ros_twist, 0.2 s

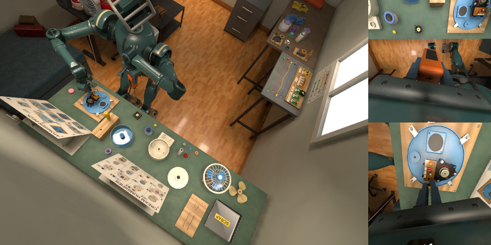R 420 -113 117, -1 0 -100, 94 33 -1, 8. L 272 160 321, 0 1 -100, -25 -97 -1, 42. Base. Camera 772 634 1273, -42 -6 -91, -51 84 18

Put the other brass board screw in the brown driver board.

right_twist: {linear: {x: -0.005, y: -0.007, z: -0.059}, angular: {x: -0.01, y: -0.03, z: 0.00}}
right_gripper: {position: 0.006}
left_twist: {linear: {x: 0.000, y: 0.000, z: 0.000}, angular: {x: 0.00, y: 0.00, z: 0.00}}
left_gripper: {position: 0.032}
cmd_vel: {linear: {x: 0.000, y: 0.000}, angular: {z: 0.00}}
